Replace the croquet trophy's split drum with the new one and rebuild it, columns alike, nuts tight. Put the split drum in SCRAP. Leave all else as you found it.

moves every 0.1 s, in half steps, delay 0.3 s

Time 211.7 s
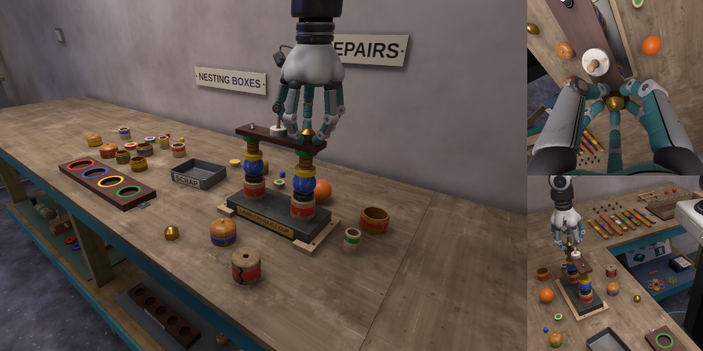C527 R519537380499600500595501469036t500474646i524492647m515521646r485521646l475492646e448418333

R498498499500396500500
R499498497500396500500
R499498497500396500500
R499498497500396500500
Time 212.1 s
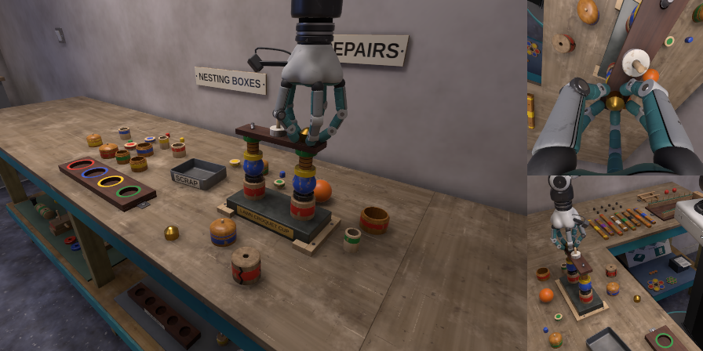C527 R519537380500600500589501545036t500474646i524492647m515521646r485521646l475492646e448418333

R499498497500394500500
R499498497500394500500
R499498497500396500500
R499498497500396500500
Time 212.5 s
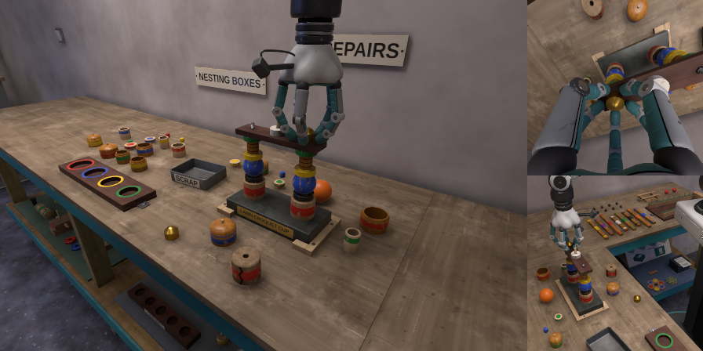C527 R519537380500600499531501595036t500474646i524492647m515521646r485521646l475492646e448418333

R499498497500396500500
R499498497500396500500
R499498497500396500500
R499498497500402500500
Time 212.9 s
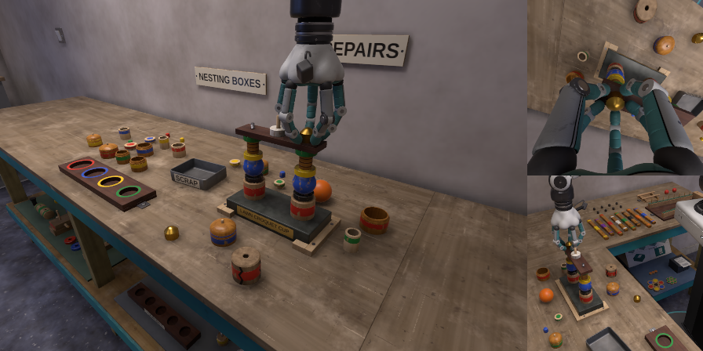C527 R519537380500600499454501589036t500474646i524492647m515521646r485521646l475492646e448418333

R499498497500438500500
hold
hold
R499500497500500500500
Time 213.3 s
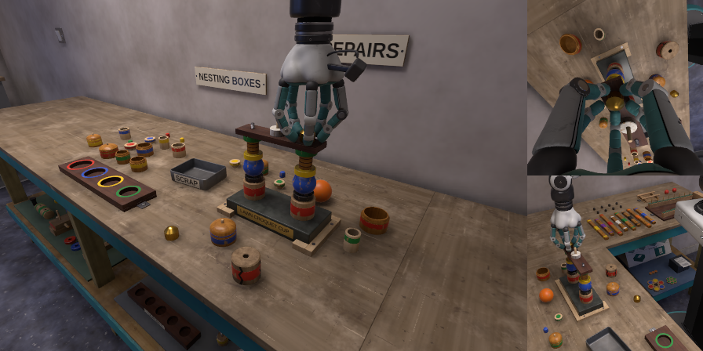C527 R519537380500600499407501536036t500474646i524492647m515521646r485521646l475492646e447418333

hold
Rt500501500i498501500m499499500r501499500l501500500
R501498498502502501500t500504500i495502500m497496500r502497500l504501500
R501498498502504501500
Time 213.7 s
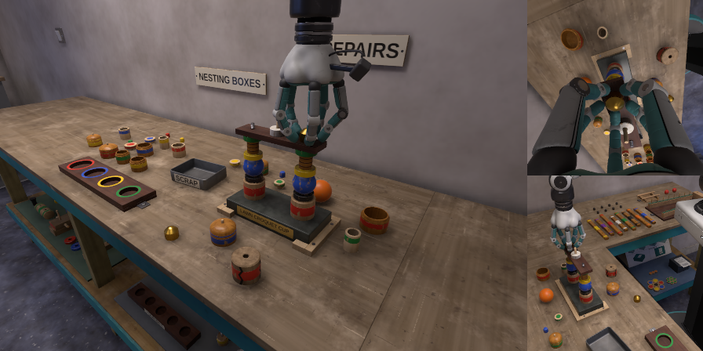C527 R519537380500600499405501532036t500474646i524492647m515521646r485521646l475492646e447418333

R499498497500504500500t500504500i495501500m497496500r503496500l504501500
R498498499500512500500t500504500i495501500m497496500r503496500l504502500
R498498499500548500500t500504500i495502500m497496500l504502500
R499498497500586500500t500504500i500501499m500499500r503496500l504502500
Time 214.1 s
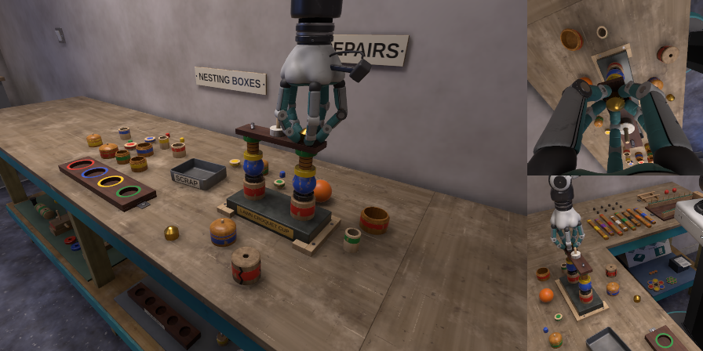C527 R519537380500600500406500534029t500478646i520494647m513518647r486519646l478493646e448418333

R499498497500602500500t500502499i494503497m497496497r502496498l504501498
R499498497500606500500t500510494i483506490m490486490r509487491l515504491
R499498497500606500500t500517490i473509483m483478483r515479483l524507484
R499498497500606500500t500520488i471510479m482476480r517476480l528508481
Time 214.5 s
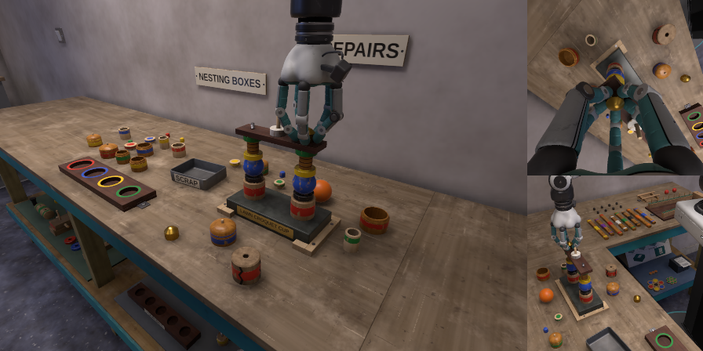C527 R519537380500600500430500571024t500480647i519493647m512516648r488517647l481494647e448418333

R499496497500606500500l527508481
R501496498500606500500i472510480m483477481
R501496498500606500500
R501496498500606500500
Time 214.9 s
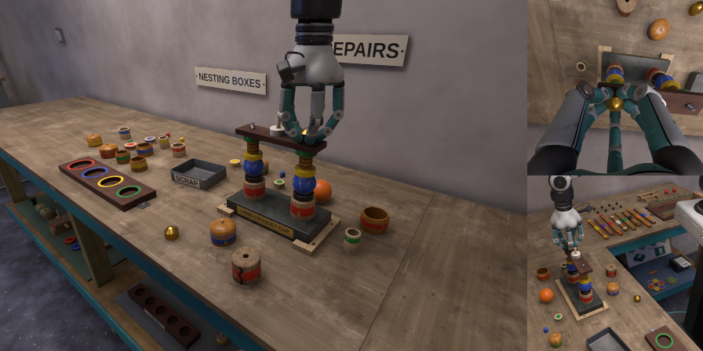C527 R519537380500600500501500600021t500482646i517494646m511515646r489515646l482494646e448418333

R501496498500606500500
R499496497500606500500
R499496497500596500500
R499496497500574500500
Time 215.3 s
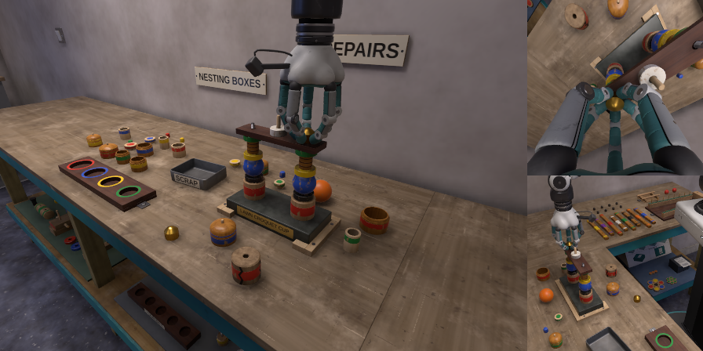C527 R519538380499600500572501569021t500482646i517494646m511515646r489515646l482494646e448419333

R499496497500556500500t500517490i474509483m484479484r515479484l524508484
R499496497500550500500t500513492i480507487m488484488r512484488l519506488
R499496497500550500500
R499496497500548500500t500514492i478508486m486483487r513482487l521506487
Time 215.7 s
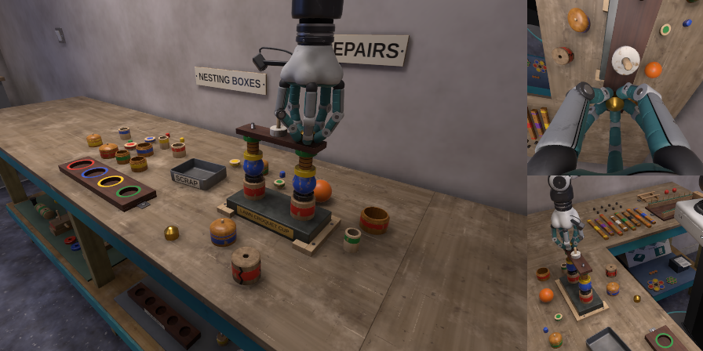C527 R519538380499600500599501512021t500482646i517494646m511515646r489515646l482495646e448419333

R499496497500548500500t500516490i476509484m484481485r514480485l523506485
R499496497500550500500t500518489i473510482m483479483r515478483l526507483
R499496497500550500500t500519488i472511480m482478481r516477481l527507481
R499496497500548500500
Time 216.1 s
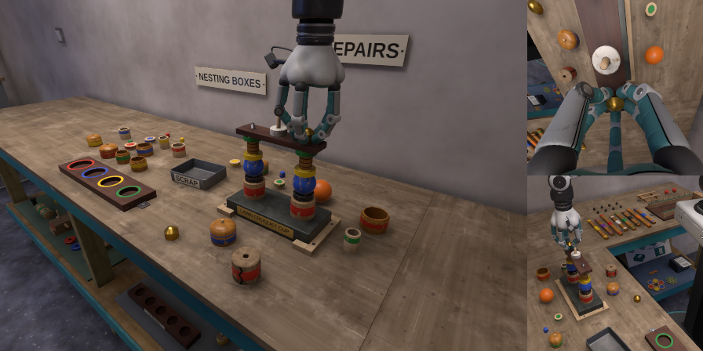C527 R519538380499600500597501476021t500481646i517493646m511514646r490516646l482495646e448418333

R499496497500548500500
R499494497500550500500
R499494497500550500500
R499496497500550500500i473512480m480479481r514476481l527505482
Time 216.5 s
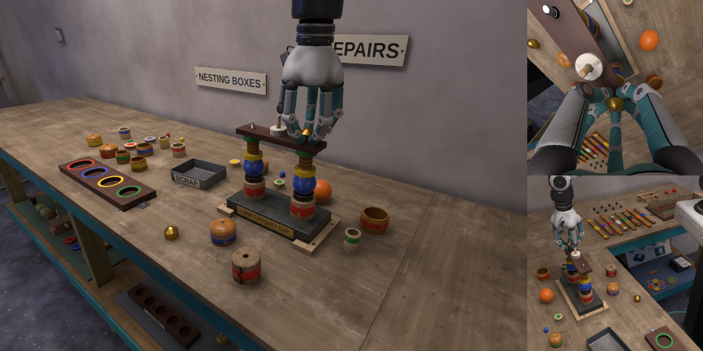C527 R519538380499600501582501442021t500482645i517493646m512514646r490516646l482495646e448418333

R501494498500550500500
R501494498500550500500
R499494497500550500500i473514480r513475482l527503482
R499494497500550500500
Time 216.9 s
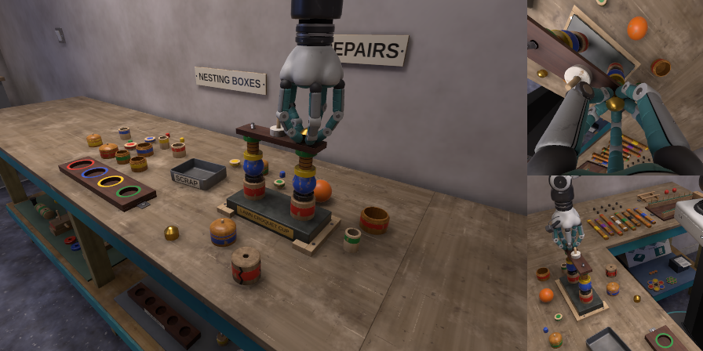C527 R519538380499600501555501417021t500482645i517492646m512514646r491516646l482496645e448418333

R499494497500544500500i474516480m477481481r511473481l528499482
R499494497500532500500i476518481m476483482r509472482l530496482
R499494497500522500500i477520481m475485482l531494482
R499494497500518500500i478521481r507471481l531493481
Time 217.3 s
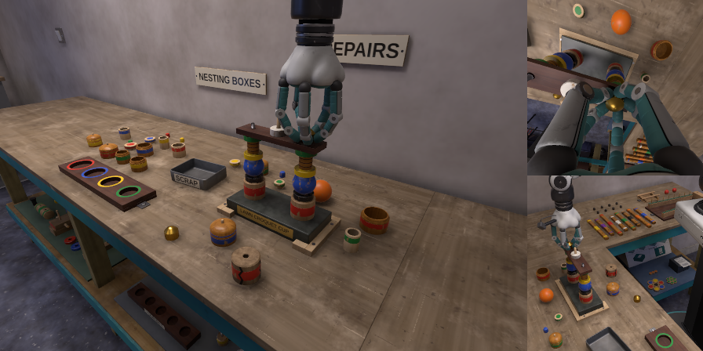C527 R519538380500600501522501403021t500482645i514489646m514511646r493518645l481500645e448418332

R499494497500518500500
R499494497500518500500i478523481m474485482r506470481l532492481
R499494497500518500500m473486482l532493480
R499494497500518500500i479524481r505469481l530499480
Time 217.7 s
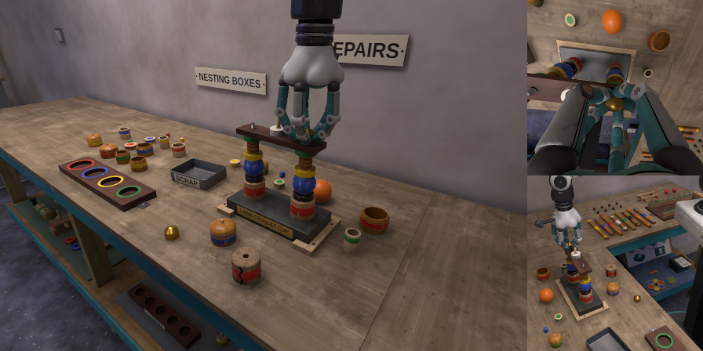C527 R519538380500600501507501400021t500482645i514490646m514511646r493518645l481498646e448418332

R497494497500520500500t501518489i479521482m476484482r509470480l524513482
R493494497500520500500t501516490i483519484m480482482r511469479l516523486
R492496499500518500500i483513485m485480483r517471479
R491496501500516500500i486500491m487480484r519472479l515524485
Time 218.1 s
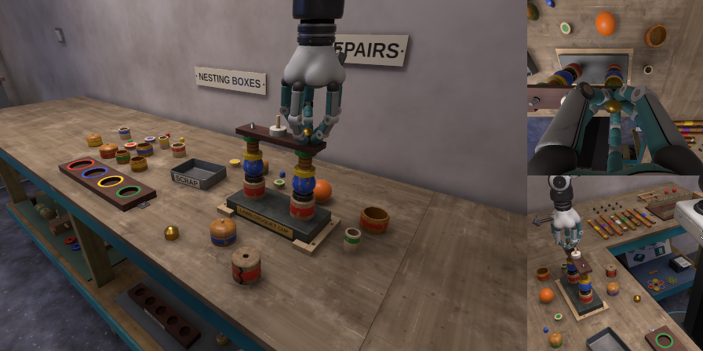C527 R520538380500600501495501400021t500484644i512495645m507515645r485517647l492482642e448418333

R491496501502524501500i486498492r519473479
R491496501502538501500
R491496501500546500500i484498491m484480483r518472478l516525484
R489496500500550500500
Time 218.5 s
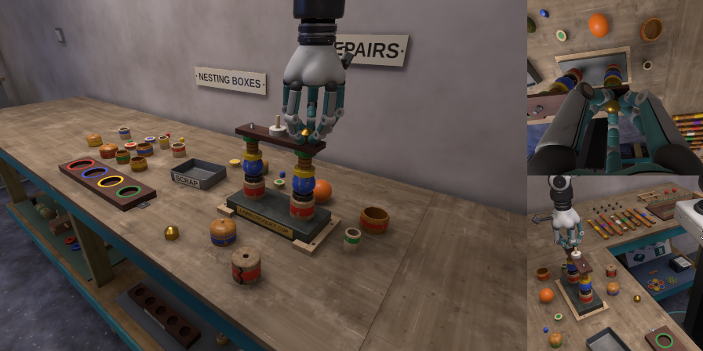C527 R520538379500600500482500402021t500484644i512505642m505515645r484517647l492483642e448418333

R489496500500550500500i483496491r519472478l515526484
R491496501502550501500
R491496501502542501500
Rt500515491m479483482r514469478l518524482
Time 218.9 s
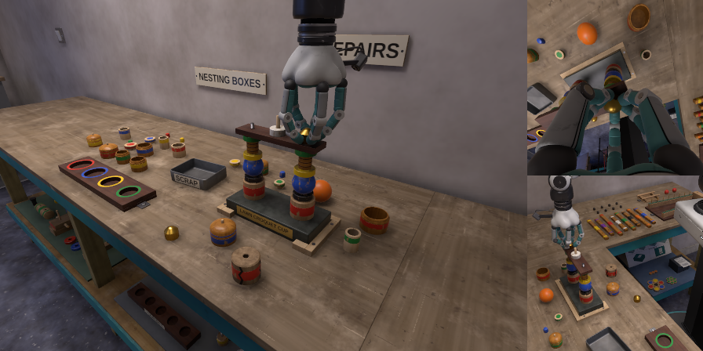C527 R520538379501600500450501413020t500484644i513503643m508514646r487518647l491484643e448418332

R491496501500508500500
Ri483499491m478485482r511467478l520523481
hold
R498498499500500500500m477486483l521522481
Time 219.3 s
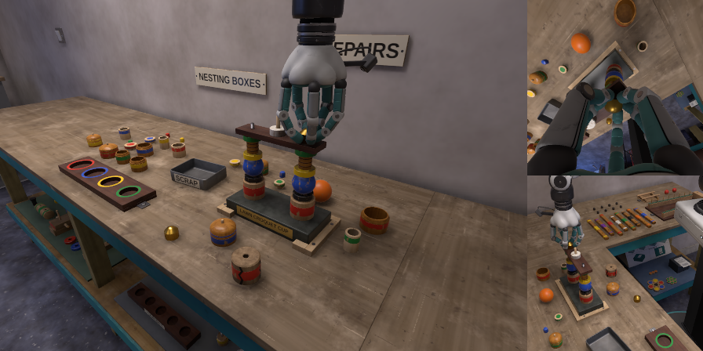C527 R520537379501600501432501427020t500484644i513499644m511513646r491520646l489485643e448418332

hold
Ri485498492m477487483r511466477l522522480
hold
R498498499500500500500
Ri486498493m477488483r511466477l523522479
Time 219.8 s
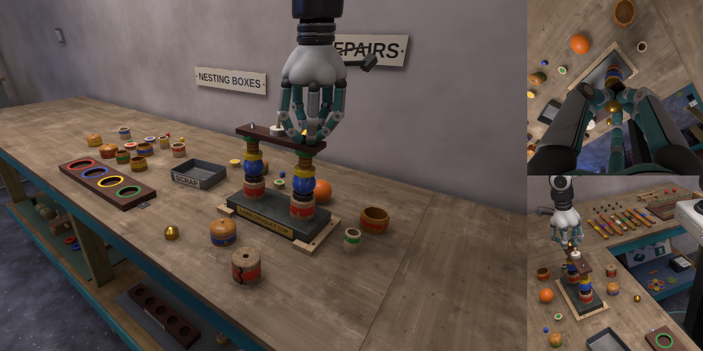C527 R520537379501600500432501427020t500484644i513499644m510513646r491520646l488485644e448418333

hold
Ri487498494r510465476
R499498497500500500500m477489484l523521478
Rl522521478
Rt500514491i488498495l523521478
Rl522521478
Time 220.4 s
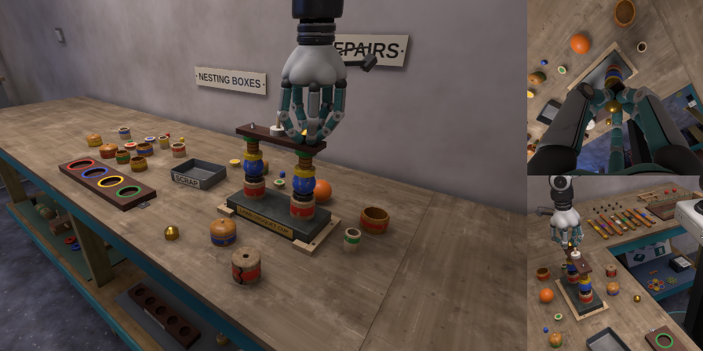C527 R520537379501600500432501426020t500484644i513498644m510513646r490520646l488485643e448418333

Rt500512493i491500496m480490487r509469480l521518482
R496498500t500505497i496499498m493495496r505487494l508508494
R491496501502504501500t500499500i500500499m501500500r501500500l498501501
R491496501501502503500t500499500i500500499m500501500r499500500
R493498501501498503500t500499499i500500499r499500500l497501500
R494498499502468501500m498501499
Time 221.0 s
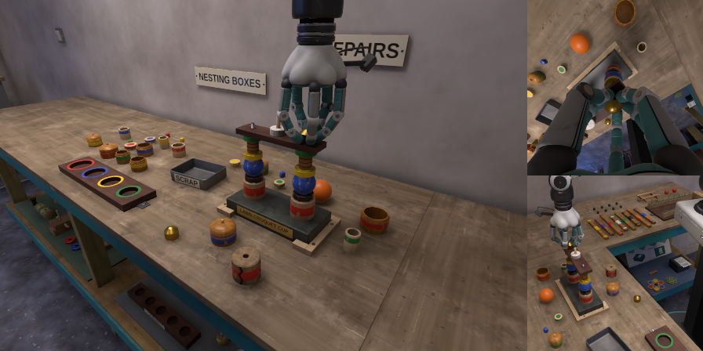C527 R520537379501600500433501426022t500484644i514498645m511513646r490521647l488485643e448418333

R494498499500432500500t500498499i500500499m499502499r498501499l498500499
R496498500500412500500t500497500i501499499m500503499r497503500l497499500
R496500498500406500500i501498499m501503499r498502500
R496500498502404501500l499500500
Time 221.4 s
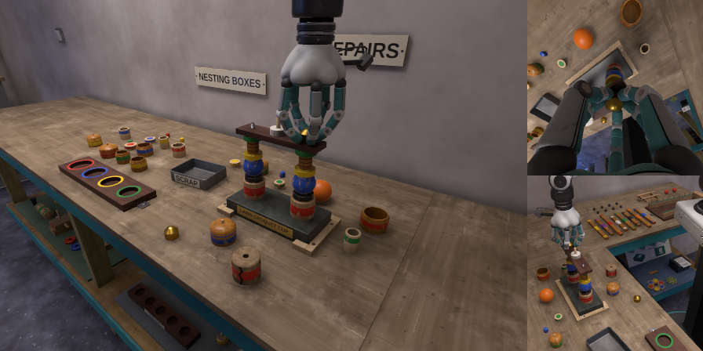C527 R519537380500600501445501416025t500481644i517498646m512515647r489521647l484484643e448418332

R499498497500406500500t500501500i499498499m500501500l501500500
R499498497500406500500l502500500
R499498497500406500500i498499499l502500500
R499498497500408500500
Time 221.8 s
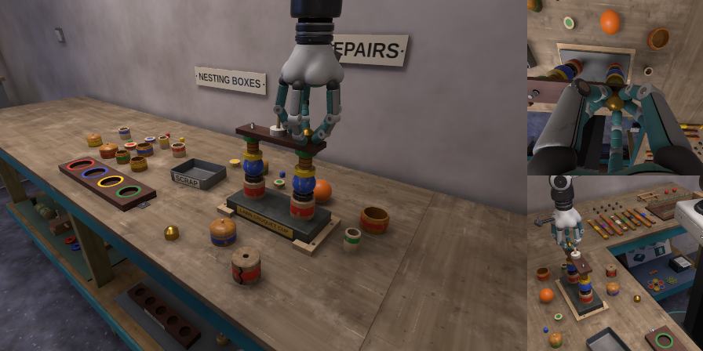C527 R519537380500600501513501401031t500478644i519497645m513518645r487523647l482484643e448418333

R499498497500408500500i498500499
R499498497502406501500i497500499
R499498497502408501500
R500498496500438500500
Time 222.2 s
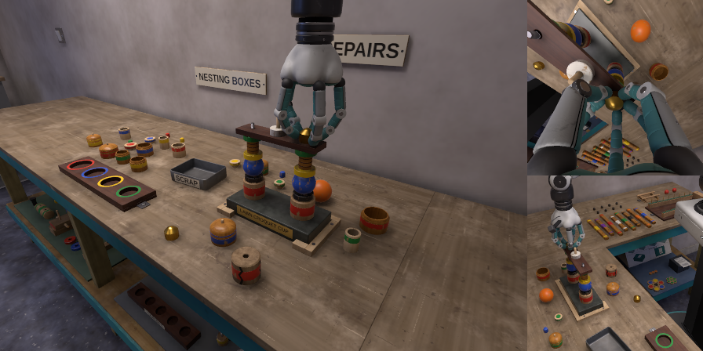C527 R519537380500600500573500432030t500479645i519496645m512518646r487523647l484484643e448418333

R500498496500476500500
R499498497500496500500t500501500i497500499
hold
Rt500497502i501497501m501500501r498497500l495506502
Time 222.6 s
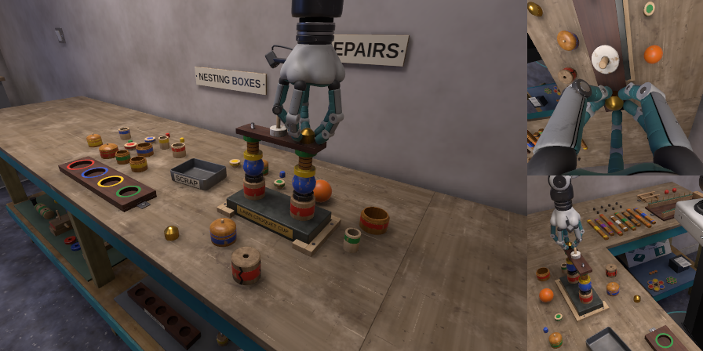C527 R519537380499600500598501480030t500479645i519496645m512518646r487523647l484484643e448418333

R500498496t500496502i503497502m499498501r500494500l496510503
R500498496500504500500m498497501r501494500l497509503
Rm497496500r502495500l501505501
R499498497500506500500m497495500r503495500l504503500
R499498497500520500500m500499500r503495500l500501500
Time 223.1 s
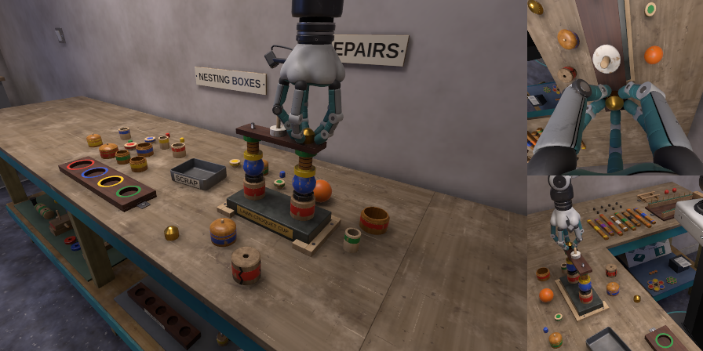C527 R519537380499600500598501480030t500476647i520494646m512518647r486520647l480491646e448418333

R498498499500538500500m500500499r504495500
R498498499500548500500t500507497i491502496m493491494r506492495l510504495
R498498499500550500500t500515493i480506489m486482487r512484487l521507488
R498498499500550500500t500521488i472509481m481475479r516476478l529509480
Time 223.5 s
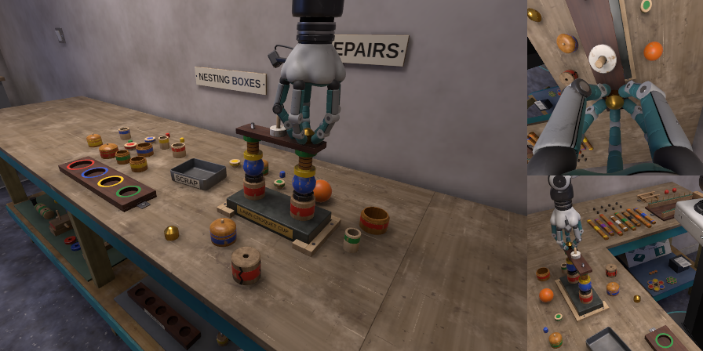C527 R519537380499600500595501468026t500475647i521494647m512516648r489515648l480493647e448418333

R498498499500552500500i474510482
R498496499501552498500t500517490m480478480r512476481l528505481
R500496500501550498500i476514482m478480480r510475482l528501482
R500496500500540500500m476481480r508474482l528498482
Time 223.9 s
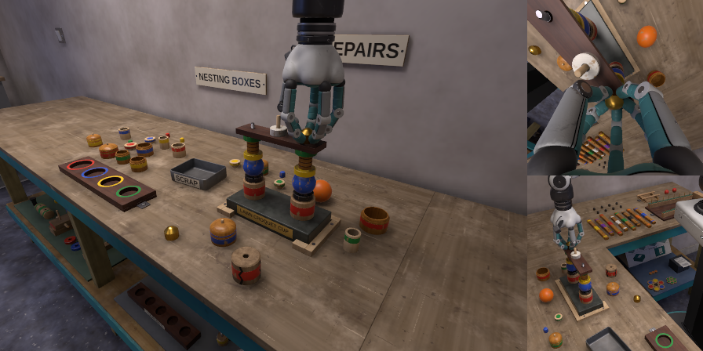C527 R519537379499600500577501436020t500480645i517492645m513512646r494515646l482497646e448418333

R498496499500528500500i479518483m476483481r507473482l530495482
R498496499500520500500i480520483m475484481r506473482l531492482
R496494498500518500500i481521484m474486482r505472483l531490482
R496494498500518500500i481522483m473487481r503472483l532489481
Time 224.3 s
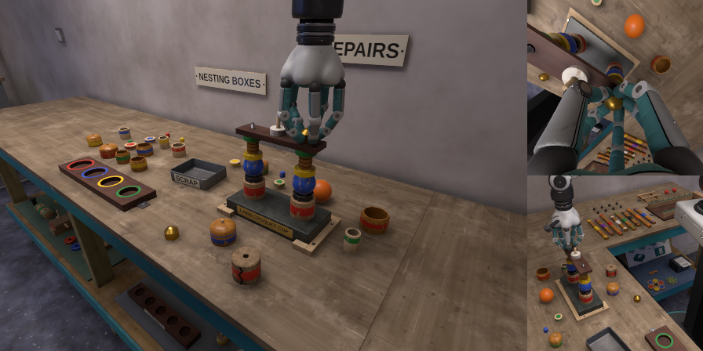C527 R519537380499600500552501415019t500480645i515488644m514508645r496516645l481502645e448418333

R498498499500494500500i480517484m472488482l532487481
Rt500518490m472489482r502472484l533486481
Rm472489482r502472483l533485480
hold
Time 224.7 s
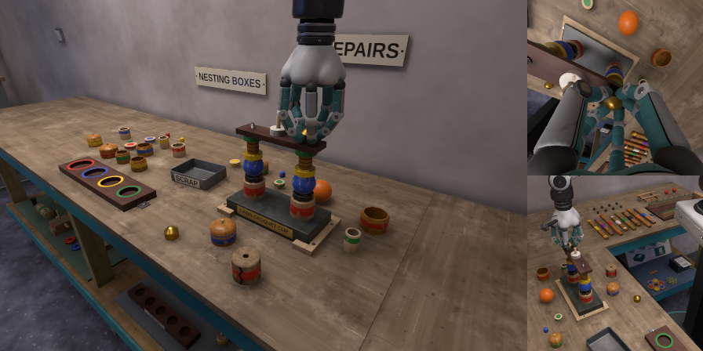C527 R519537379499600500543500410019t500479645i516494644m514507645r497516645l481502645e448418333

Rt501519489i481516484m471490482r502472483l534484479
R498498499500500500500
Rt501519489i481516485m470491482r501472483
hold
Rt501519489i482514486m470492482r501472483l535485479
Rt500513493i488506492m488489490r502481490l526495486
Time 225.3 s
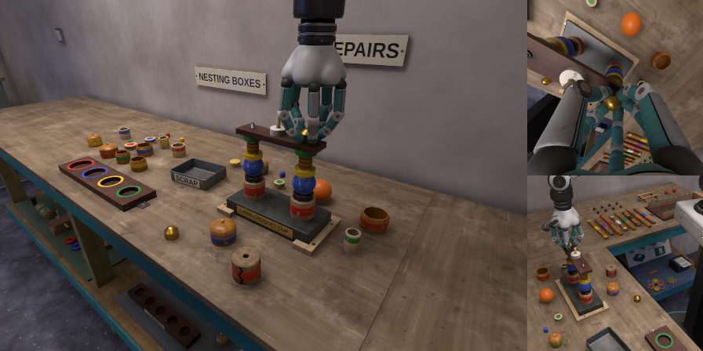C527 R519537379499600500549500413018t500479645i516496644m512508645r495515645l480500646e448419333

Rt500506498i501494502m503497500r504500499l504501499
R498498504501502498500t500503499i506485507m517499506r506509503l496503502
Rt500502499i506485506m516499505r504509502l495502501
R498500504i504487504m512498501l496502499
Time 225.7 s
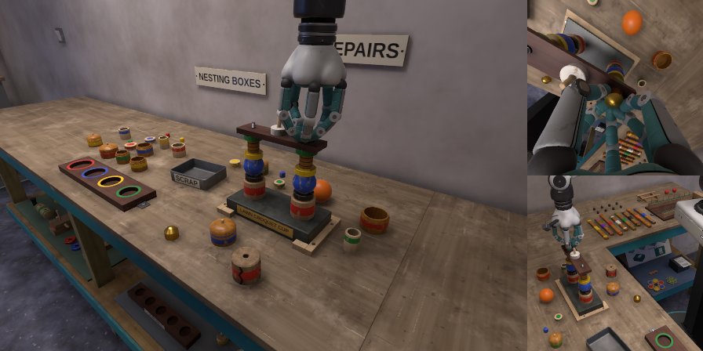C527 R519537379499600500549501413018t500476646i510511637m493512640r487505643l484494645e448419333

R498500504500500500500t500501498i501491501m506498499r501503499l497502499
Rt500498499i503495500m506500499r501504499l495500500
Rt500492500i508493501m509507500r495510500l491495501
R496492498t500489501i513491502m511514501r490514501l491493501
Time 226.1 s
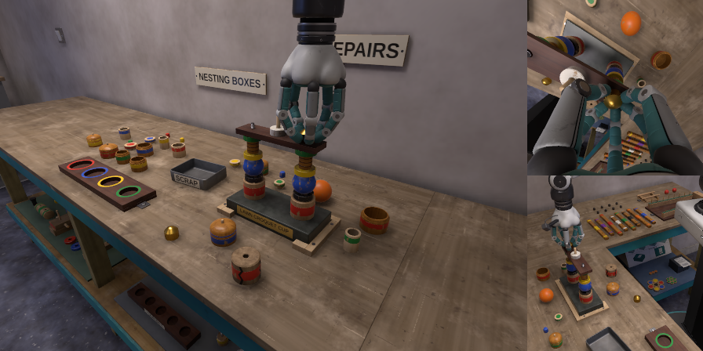C527 R519537379500600500548500412023t500476646i519500644m510513646r490515646l479498646e448418333

R499474497t500492501i510494502m506512501r491509501l494493501
R497458497500498500500t500497501i506497501m501508501r494504501l497495500
R489446495500488500500r498500500
R469444496500474500500t500501500r499499500
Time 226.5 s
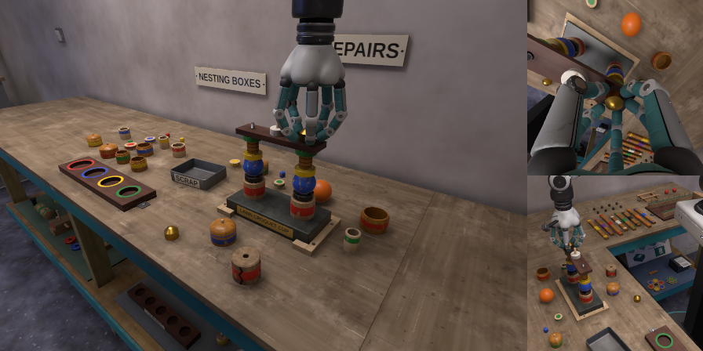C527 R519537380499600500548500412040t500470646i526492645m519519645r487524646l471495646e448418333

R431462492500456500500l500499500
R399486492500438500500
R387506490500422500500
R387518490500412500500
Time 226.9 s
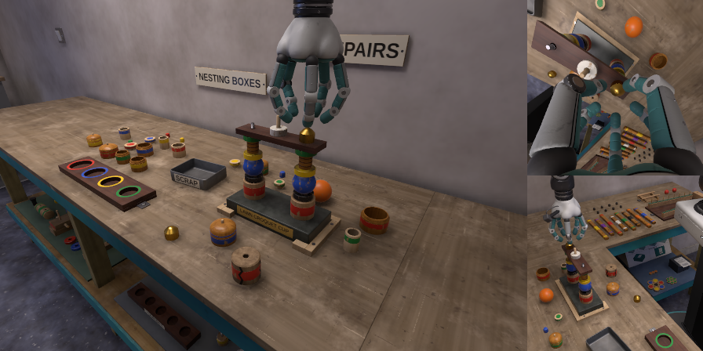C527 R516527379500600500556500417051t500467647i531489646m520526646r481527646l468491646e442414330

R395526492500410500500
R404532491501408503500
R414536492501408503500
R421538492500408500500
